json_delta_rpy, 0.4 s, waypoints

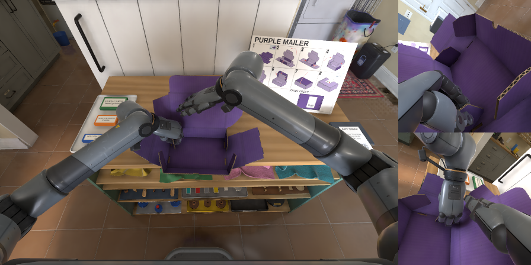R 517 -24 1016, -5 -8 -100, 49 87 -9, 27, tips 58 103 74, 33 143 96, 6 151 104, -22 143 98. L 528 103 881, 26 5 -96, -8 100 3, 0, tips 17 -41 123, 24 -56 125, 6 -52 124, -13 -50 120. Base. Head 0 53. Camera 121 0 1466, 61 0 -79, 0 -100 0

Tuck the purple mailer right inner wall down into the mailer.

{"right": {"position": {"x": -65.9, "y": -41.3, "z": -3.1}, "rotation": {"roll": -0.9, "pitch": 0.2, "yaw": 0.8}, "thumb": {"thumb_x": 0.1, "thumb_y": 0.0, "thumb_z": 0.2}, "index": {"index_x": -0.1, "index_y": -0.2, "index_z": 0.5}, "middle": {"middle_x": 0.0, "middle_y": 2.6, "middle_z": -3.8}, "ring": {"ring_x": 0.0, "ring_y": 1.0, "ring_z": -2.0}}, "left": {"position": {"x": 0.3, "y": 2.0, "z": -13.2}, "rotation": {"roll": 0.2, "pitch": 1.3, "yaw": 0.1}, "thumb": {"thumb_x": 5.3, "thumb_y": -34.9, "thumb_z": -19.0}, "index": {"index_x": -2.0, "index_y": 21.2, "index_z": -10.1}, "middle": {"middle_x": 0.0, "middle_y": 11.2, "middle_z": -5.4}, "ring": {"ring_x": 0.0, "ring_y": 2.4, "ring_z": -1.0}}}
